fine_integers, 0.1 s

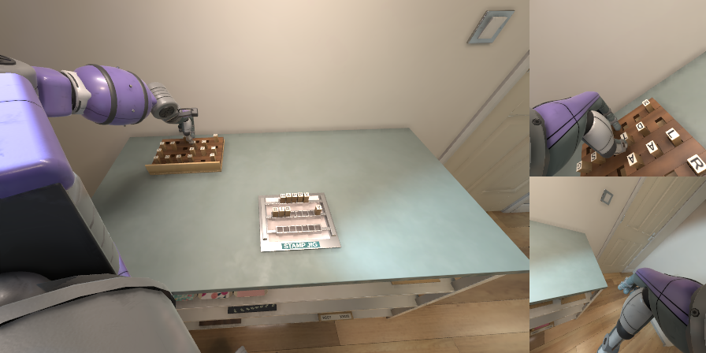R 441 -261 317, 0 0 -100, 100 0 0, 96, tips 15 -12 123, 21 106 124, 4 106 125, -13 107 122. L 377 680 68, 0 0 -100, -64 -77 0, 10, tips 15 -30 124, 15 -65 125, 6 -44 75, -10 -40 66. Base. Head 46 47. Camera 144 57 526, 47 49 -74, 72 -69 0
44051,-26094,31657,-22214,-22207,-6,9600,1497,-1204,12306,2111,10564,12424,396,10633,12532,-1254,10668,12163,37679,67960,6819,29510,-10756,-5,950,1495,-2963,12430,1529,-6450,12534,640,-4375,7454,-980,-4019,6609,0,0,0,8040,8280

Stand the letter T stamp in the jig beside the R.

44052,-26094,31659,-22214,-22207,-7,9600,1492,-1200,12307,2112,10562,12425,393,10631,12533,-1256,10666,12164,37752,67890,6319,29509,-10754,-1,933,1507,-3018,12397,1527,-6403,12512,624,-4309,7371,-972,-4015,6538,-2,0,-4,8024,8279
